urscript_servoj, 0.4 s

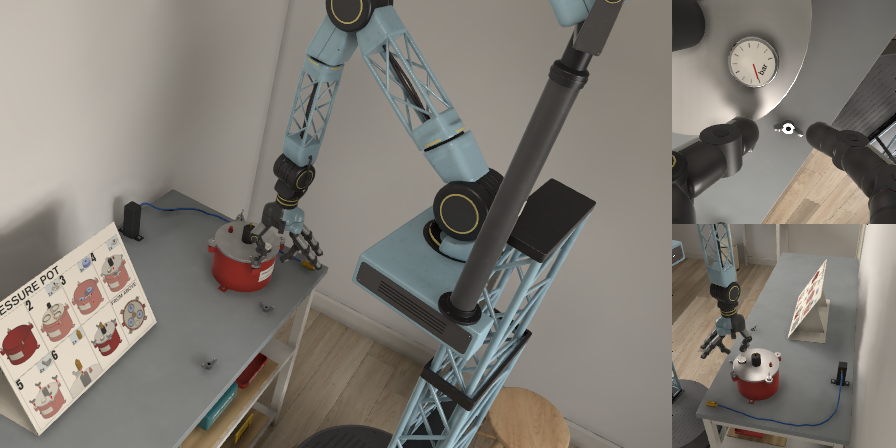R joints -1 49 4 130 102 -2 45, 514 38 154, 1 1 -100, -80 -60 -1, 36, tips 0 -32 176, 30 124 157, 0 27 178, -30 125 157. Torso joints 754. Camera -313 1270 1355, 39 -72 -58, -77 -60 23
servoj([-0.0157, 0.8532, 0.0673, 2.2745, 1.7804, -0.0436, 0.7792])
rq_move(195)
set_thumb([0.000, -0.032, 0.176])
set_index([0.030, 0.124, 0.157])
set_middle([0.000, 0.027, 0.178])
set_ring([-0.030, 0.125, 0.157])
set_torso([0.754])

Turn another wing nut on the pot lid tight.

servoj([-0.2530, 0.8546, -0.1329, 2.3214, 1.9050, 0.1072, 0.7870])
rq_move(200)
set_thumb([0.000, -0.029, 0.176])
set_middle([0.000, 0.028, 0.178])
set_ring([-0.030, 0.124, 0.158])
